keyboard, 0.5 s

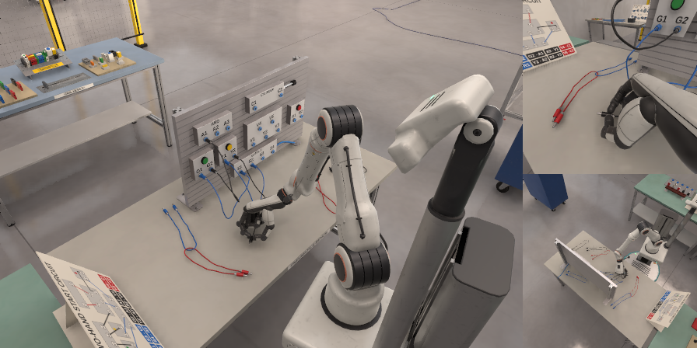R -30 1067 941, -22 83 -50, -92 0 40, 0, tips 24 51 155, 26 78 157, 10 63 90, -14 60 80, -31 59 72. Base. Camera 1093, 0 63 78, 100 -1 0

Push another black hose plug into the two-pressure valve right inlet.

> d20 r61 w1 k15 e15 l2 thumb 1 2 -1 index 0 -2 -2
